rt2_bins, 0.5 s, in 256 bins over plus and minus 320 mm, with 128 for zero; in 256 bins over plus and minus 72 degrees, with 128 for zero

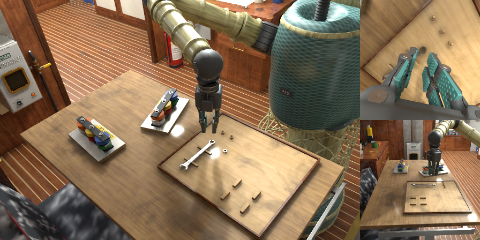R 610 -7 960, 0 -2 -100, -66 75 -1, 22. Camera 1128 587 1653, -43 -63 -64, -78 62 -9

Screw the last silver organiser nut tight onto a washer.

0 122 149 107 128 128 168 205
